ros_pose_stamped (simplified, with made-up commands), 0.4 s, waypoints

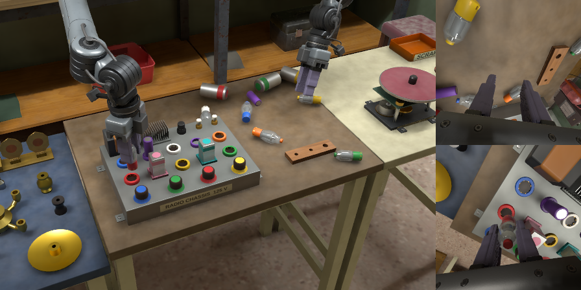R 269 -263 137, 0 1 -100, -71 71 1, 27. L 149 288 98, 28 -37 -89, 94 -9 34, 40. Base. Camera 1132 -442 880, -70 32 -64, 41 91 2
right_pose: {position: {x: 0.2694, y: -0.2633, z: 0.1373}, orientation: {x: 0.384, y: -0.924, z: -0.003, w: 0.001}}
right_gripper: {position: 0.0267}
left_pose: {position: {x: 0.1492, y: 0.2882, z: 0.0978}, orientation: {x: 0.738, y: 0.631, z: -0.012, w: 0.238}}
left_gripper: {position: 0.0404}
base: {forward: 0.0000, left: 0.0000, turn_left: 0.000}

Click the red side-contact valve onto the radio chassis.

right_pose: {position: {x: 0.2677, y: -0.2670, z: 0.1093}, orientation: {x: 0.370, y: -0.929, z: 0.000, w: 0.001}}
right_gripper: {position: 0.0000}
left_pose: {position: {x: 0.1241, y: 0.3543, z: 0.0778}, orientation: {x: 0.857, y: 0.511, z: 0.009, w: 0.069}}
base: {forward: 0.0000, left: -0.0003, turn_left: 0.000}
